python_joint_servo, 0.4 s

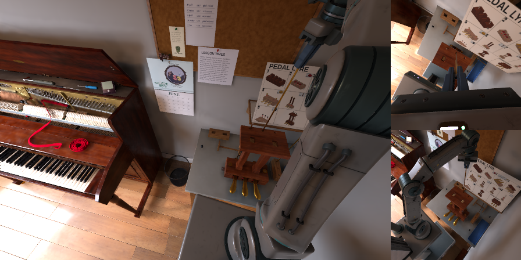R joints -15 16 -30 63 14 98 130, 545 -30 713, 11 9 -99, 63 -78 0, 6. Torso joints 593. Base. Camera -2 172 920, 62 18 -76, 28 -96 0
arm.servo_j([-0.265, 0.273, -0.528, 1.108, 0.251, 1.705, 2.268])
arm.gripper.move(0.006)
torso.move(0.593)
base.move(0.000, 0.000, 0.000)

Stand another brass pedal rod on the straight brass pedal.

arm.servo_j([-0.306, 0.220, -0.516, 1.412, 0.219, 1.448, 2.252])
arm.gripper.move(0.000)
